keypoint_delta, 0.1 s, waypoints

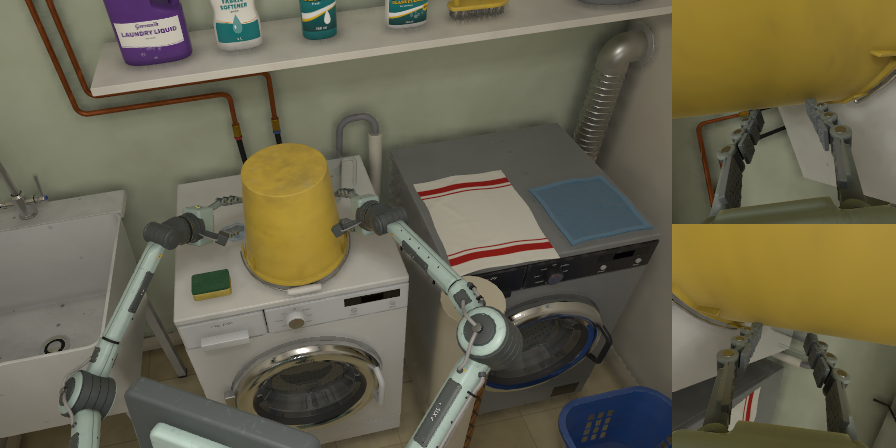R -28 875 991, -40 51 76, -12 -85 51, 60. L -296 876 982, 45 47 76, -8 87 -49, 61. Camera 1887, -4 68 73, 100 5 0

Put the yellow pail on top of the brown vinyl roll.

R492459497491493503495499497 L515458498510491502507497495
